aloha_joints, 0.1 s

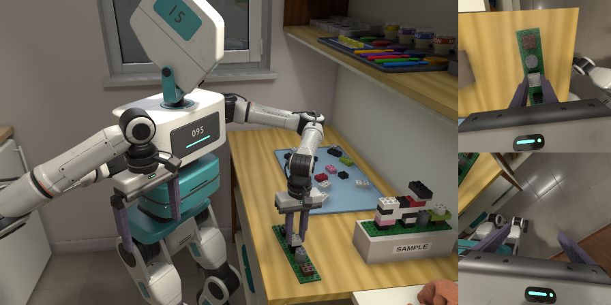R joints 106 73 -69 132 -60 113 -114, 278 -290 262, 0 0 -100, 0 -100 0, 128. L joints 80 30 -86 102 -99 91 33, 440 103 55, 0 0 -100, -62 -78 0, 30. Torso joints 335. Base. Camera 822 -655 775, -58 68 -45, 77 64 -2
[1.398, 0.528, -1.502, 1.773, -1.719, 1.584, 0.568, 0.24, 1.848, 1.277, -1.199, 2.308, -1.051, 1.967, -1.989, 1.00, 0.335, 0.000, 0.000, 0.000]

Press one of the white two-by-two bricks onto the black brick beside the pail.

[1.391, 0.528, -1.507, 1.771, -1.727, 1.577, 0.566, 0.16, 1.848, 1.277, -1.199, 2.308, -1.051, 1.967, -1.989, 1.00, 0.335, 0.000, 0.000, 0.000]
